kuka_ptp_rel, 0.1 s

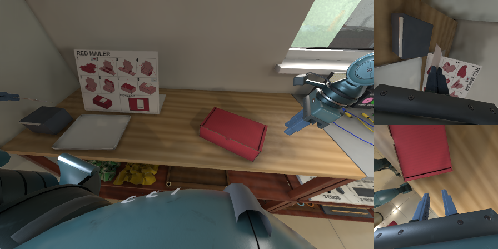R joints 93 49 -85 97 99 -86 -30, 491 -195 141, 5 21 -98, 98 -20 0, 28. L joints 110 125 -86 84 -78 66 -123, 241 742 196, 75 17 -64, 63 15 77, 0. Torso joints 368. Base. Head 21 46. Camera 105 28 447, 65 25 -72, 35 -94 0

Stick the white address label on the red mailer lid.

R: PTP_REL {A1 0.12, A2 -0.05, A3 0.05, A4 -0.08, A5 0.09, A6 -0.14, A7 0.00}
L: PTP_REL {A1 -0.13, A2 1.45, A3 -0.21, A4 5.50, A5 -1.29, A6 -0.75, A7 3.75}
L: GRIP(0.0)
SET_torso({t1 -1.3})
